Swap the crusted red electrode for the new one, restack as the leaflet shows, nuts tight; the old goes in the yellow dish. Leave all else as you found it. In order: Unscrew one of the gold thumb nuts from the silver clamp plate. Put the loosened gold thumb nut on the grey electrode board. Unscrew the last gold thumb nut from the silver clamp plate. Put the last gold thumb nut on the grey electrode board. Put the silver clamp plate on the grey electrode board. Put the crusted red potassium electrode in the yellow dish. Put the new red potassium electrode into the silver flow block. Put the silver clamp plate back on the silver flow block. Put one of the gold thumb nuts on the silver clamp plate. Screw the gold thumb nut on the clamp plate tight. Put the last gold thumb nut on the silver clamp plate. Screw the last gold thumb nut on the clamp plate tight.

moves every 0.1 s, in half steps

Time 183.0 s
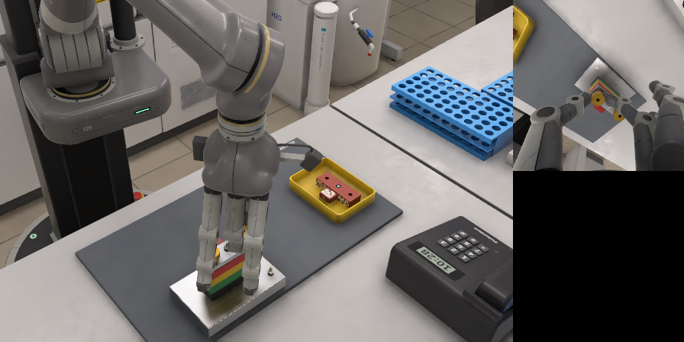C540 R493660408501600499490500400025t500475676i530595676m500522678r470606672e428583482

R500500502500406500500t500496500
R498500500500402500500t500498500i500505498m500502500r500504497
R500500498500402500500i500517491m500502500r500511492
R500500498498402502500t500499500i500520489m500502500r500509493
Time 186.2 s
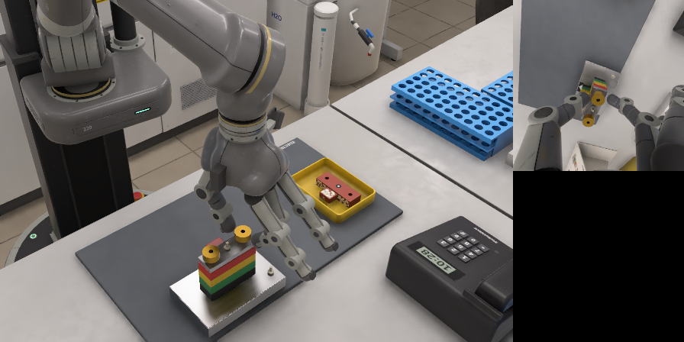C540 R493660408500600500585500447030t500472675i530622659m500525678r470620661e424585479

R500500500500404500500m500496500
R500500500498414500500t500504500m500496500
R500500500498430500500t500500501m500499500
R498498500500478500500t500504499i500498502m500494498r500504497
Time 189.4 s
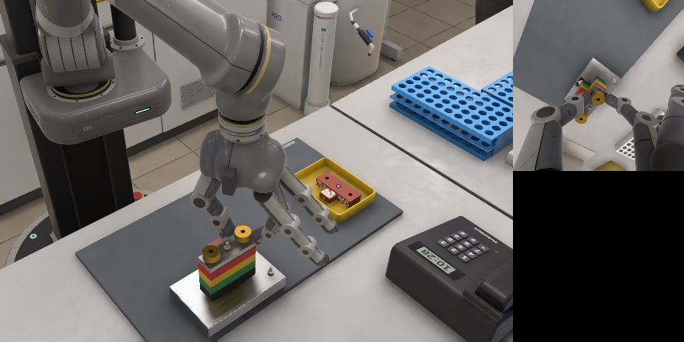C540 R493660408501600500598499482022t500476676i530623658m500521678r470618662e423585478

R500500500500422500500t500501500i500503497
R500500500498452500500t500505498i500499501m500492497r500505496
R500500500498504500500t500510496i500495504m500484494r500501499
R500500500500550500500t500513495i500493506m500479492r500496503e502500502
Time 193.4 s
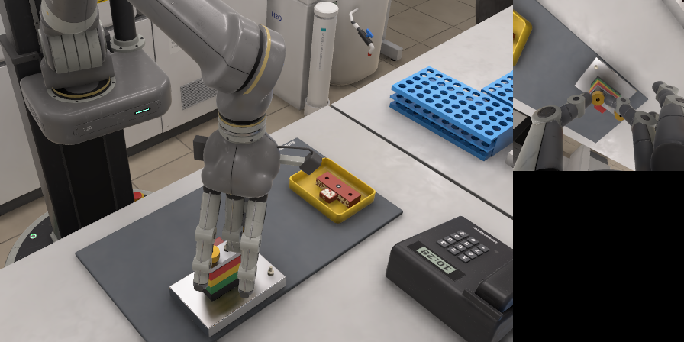C540 R493660408500600500471500404020t500477675i530601673m500520678r470607671e428583483

R502498500500522500500t500498500m500502500
R500498500500466500500t500497500m500503500
R500500500500428500500t500496500m500503500e485502487
R498500500500408500500t500498500
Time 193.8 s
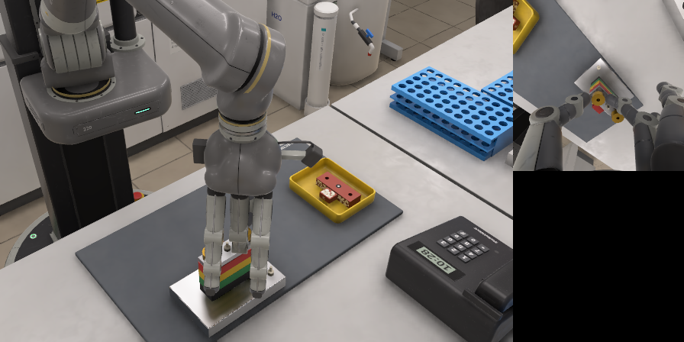C540 R493660408500600500501500400027t500473676i530605671m500523678r470609670e427583482

R500500500500402500500t500498500i500510494m500503500r500507494
R502502500500402500500i500513491m500503500r500511491
R498500500500402500500i500514490r500513490
R498500500500402500500t500499500i500510492r500510492
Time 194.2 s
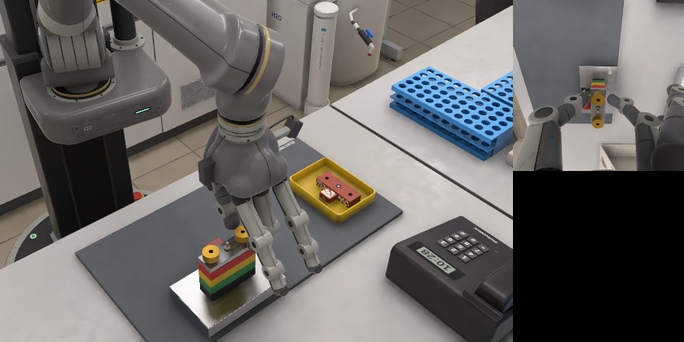C540 R493660408501600500569499428031t500472676i530619662m500526678r470621660e425584480

R500500500498402502500t500504500i500508494m500495500r500506495
R502500500498402502500e487508487
R500500500500404500500t500504500m500495500r500503497
R498500498500416500500t500504500m500496500
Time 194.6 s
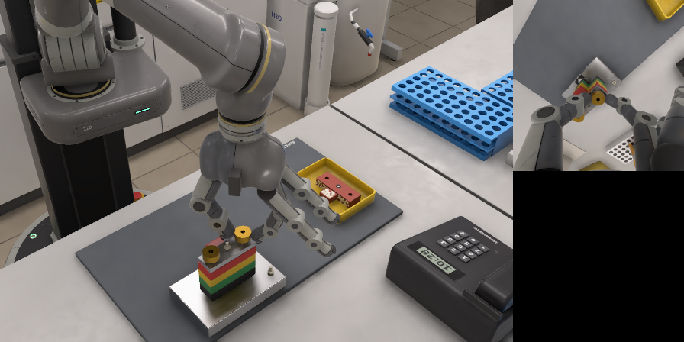C540 R493660408501600500599499485023t500475676i530625657m500521678r470622660e422585477

R500500500500438500500t500503499i500499501m500495498r500502498
R500500502500488500500t500507497i500496504m500487495r500499500
R500500500500540500500t500512495i500492506m500481492r500496503
R500500500500574500500t500512495i500491508m500480492r500493505
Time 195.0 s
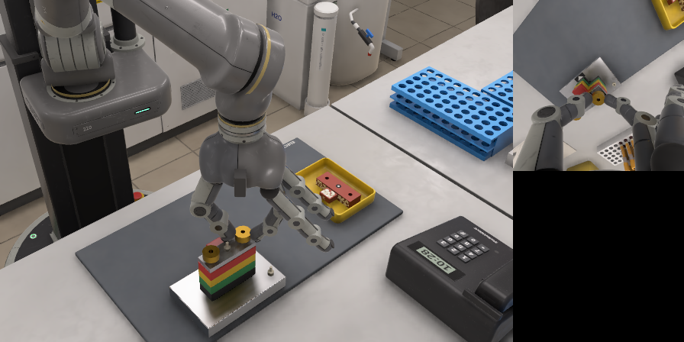C540 R493660408501600499599499490018t500477675i530618663m500519677r470615665e422586477

R500498500500592500500t500512496i500491507r500495504
R500498500500598500500i500494504m500482493r500497502
R500498500500598500500i500495503r500499501e509498507
R500498502502598498500i500495503
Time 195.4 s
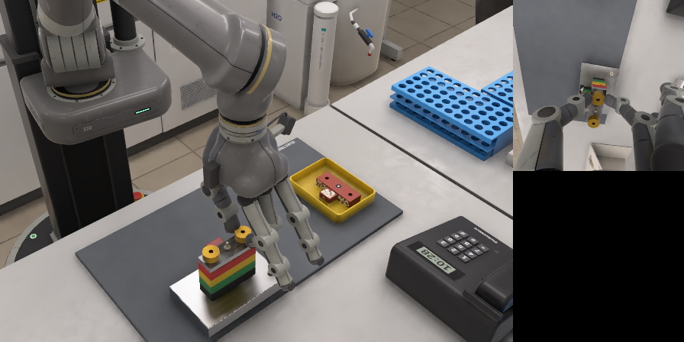C540 R493660408500600499566500425018t500477675i530609669m500519677r470609669e424585479

R500498500502600498500i500493504r500497502
R500498502500598500500i500493504r500498501
R500498502500598500500i500494504
R500498500500594500500i500495503r500499501
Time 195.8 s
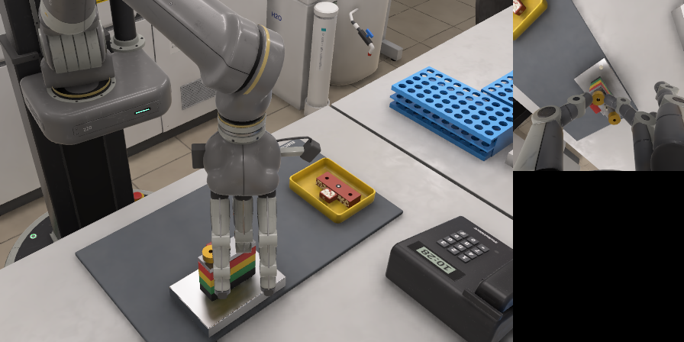C540 R493660408500600500497500400018t500478675i530602673m500519677r470607671e427583482

R502498500500578500500r500497502
R502498500500556500500i500499500
R500498500500528500500r500499500
R500498500500508500500i500499500
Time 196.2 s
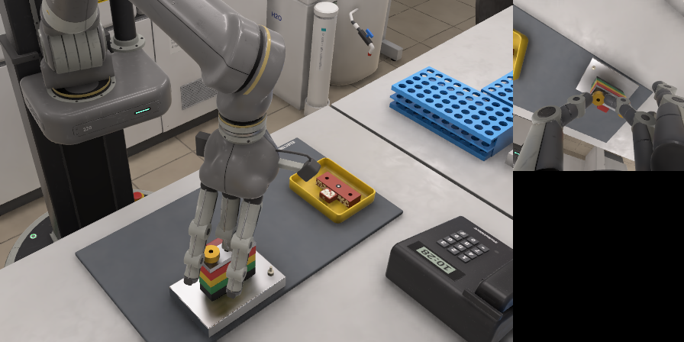C540 R493660408500600500463500407018t500478675i530600674m500519677r470604672e429583483

Ri500497501r500499500
Rr500496502
R500498500500492500500t500508498m500488496r500497502
R500498500500470500500t500502499i500502499m500497499r500501500
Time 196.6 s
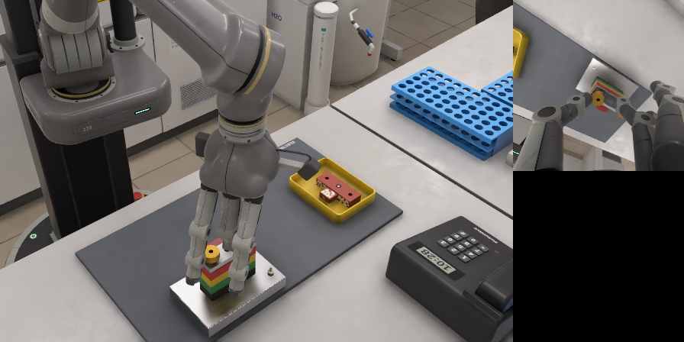C540 R493660408500600500468500405019t500477675i530597675m500519678r470602673e429583483

R500498500500444500500t500499500m500501500r500503499e487502491
R500500500500422500500t500498500m500502500
R500500500500406500500t500497500m500503500
R500500500500402500500t500497500r500502499
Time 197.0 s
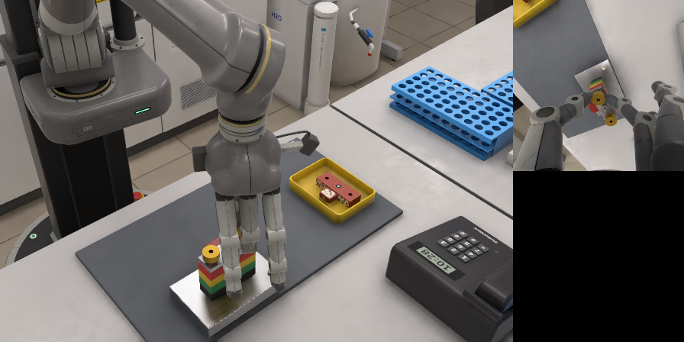C540 R493660408500600500529500404025t500475676i530599675m500523678r470605672e426584481

R500500500500402500500m500502499r500503498
R500500500500402500500i500511494m500503500r500505496
R500500500500402500500i500523485m500500501r500513491
R500500500500402500500t500504500i500524483m500497500r500518486e485508485
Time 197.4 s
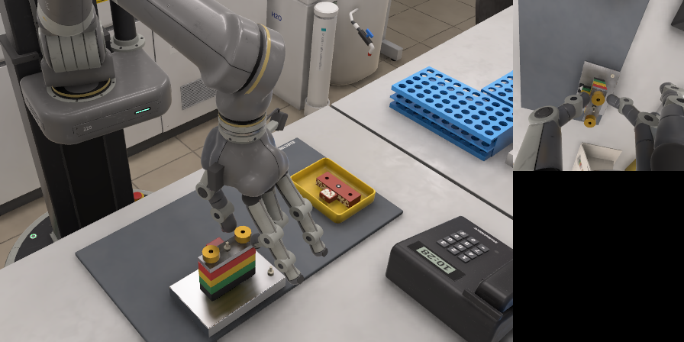C540 R493660408501600500582499442029t500473676i530609669m500525678r470608670e424585479

R500500500498402500500m500495500
R498500500498410500500t500504500m500495500r500510491
R500500500500424502500t500501500i500502498m500498500
R500502500500460502500t500505498i500497502m500492497r500500499
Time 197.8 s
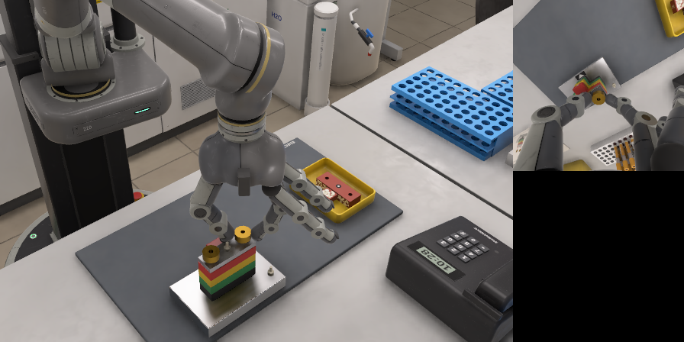C540 R493660408500600500599500510022t500476676i530624657m500521678r470621661e422586477

R500502500500516500500t500509497i500493506m500484494r500498502
R500498500500560500500t500512496i500492506m500480492r500495504
R500500502500584500500i500492506r500494505
R500500502500596500500t500513496i500492506m500481492r500493505e507496507
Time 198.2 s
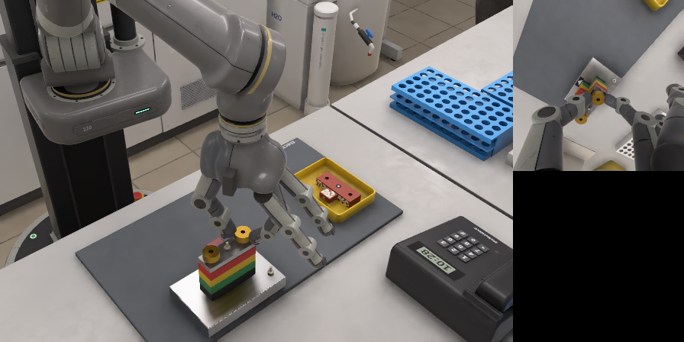C540 R493660408500600499593500464019t500477675i530615664m500519677r470614666e423585478

R500498502500600500500i500492505r500493505
R500498500502598498500i500492505r500494504
R500498500500598498500i500492505r500494504
R500500500500598500500i500492505
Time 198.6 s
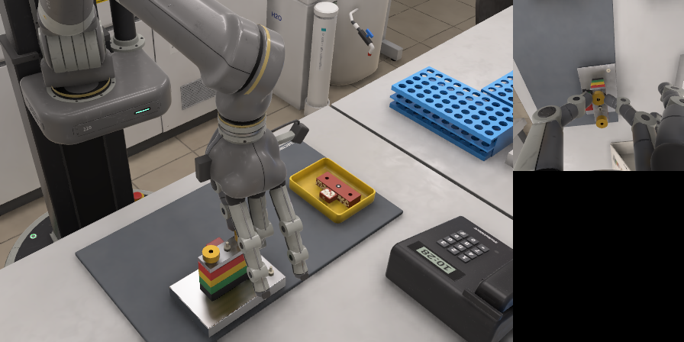C540 R493660408500600500542500409019t500478675i530606670m500519677r470607671e425584480

R500500500500598500500i500492504r500497502
R502498500500598498500t500512496i500493504m500482493
R502498500500588498500t500506498i500499501m500491497
R500500500500574500500t500499500i500505498m500501500r500501499e504498504
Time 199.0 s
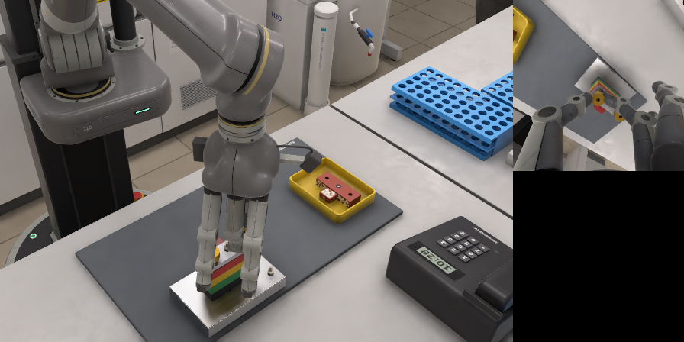C540 R493660408501600500474500403019t500478675i530600674m500520678r470605672e428583483

R500498500500532500500t500498500i500505497m500502500
R500500500500478500500t500497500m500502500
R500500500500436500500t500496500m500503500
R500500500500412500500m500503500
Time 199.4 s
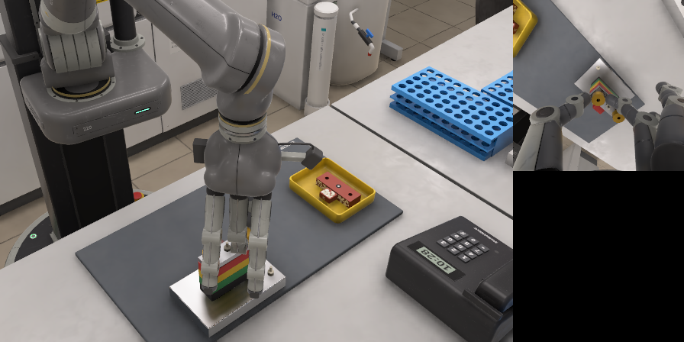C540 R493660408501600500488500401025t500475676i530604671m500523678r470606671e427583482

R498500500500402500500
R498500500500402500500i500509494m500502500r500508494
R500500500498402500500t500499500i500515491m500502500r500513491
R500500500498402500500t500499500i500516489r500514489
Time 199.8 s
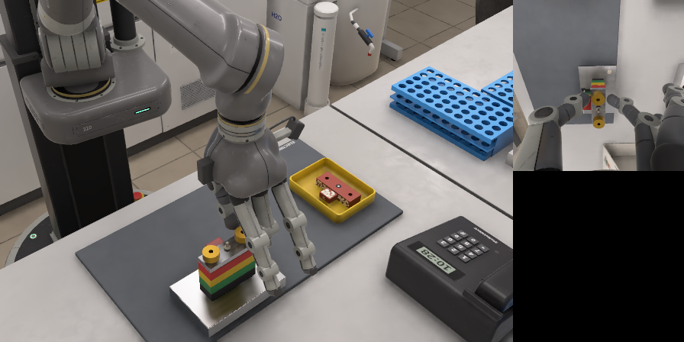C540 R493660408501600499567499425030t500472676i530616664m500525678r470616664e425584480

R500500500500402502500t500504500i500512490m500496500r500512490e487510485
R500500500500402502500
R500500498500402500500m500495500
R500500502500414500500t500501500m500499500
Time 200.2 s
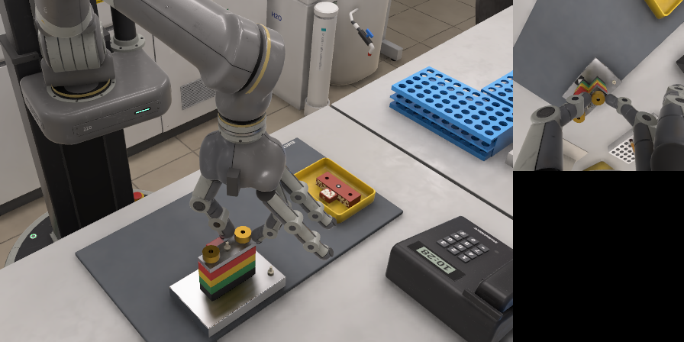C540 R493660408501600500600499490023t500475676i530619662m500522678r470620661e422585477

R500500500500432500500t500503499i500505496m500495498r500504496
R500500500500478500500t500508497i500502499m500487495r500501499
R500500500500534500500t500513495i500497502m500480492r500497503
R500500500500572500500i500492506r500494504
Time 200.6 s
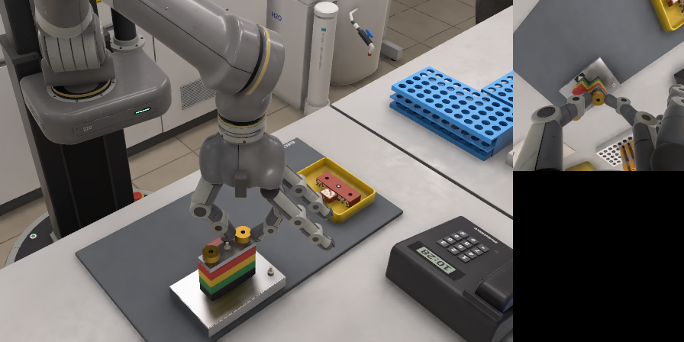C540 R493661408501600500600499491019t500477675i530618663m500519677r470617664e422586477

R500498500500590500500i500492506r500494505e509496507
R498498500500598500500t500512496i500492506r500493505
R498498500500600500500i500492505r500492505
R500498500500598500500i500492505
